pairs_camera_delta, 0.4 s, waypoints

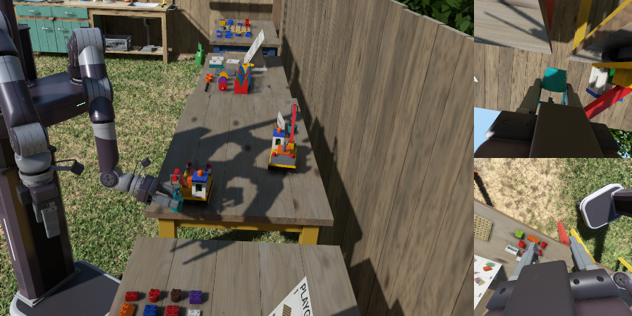R -453 157 1008, -4 88 47, -64 -38 67, 63. L -199 135 1388, 94 33 8, 9 -48 87, 47. Base. Camera 1677, 4 -89 -46

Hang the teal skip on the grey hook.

R: position x=+0 y=+0 z=+0 rotation rx=-0.1 ry=-0.1 rz=-0.1 | L: position x=+0 y=-1 z=+0 rotation rx=+0.0 ry=+0.5 rz=+0.3 grip=+15 | base forward=+0 left=+0 turn_left=+0.0
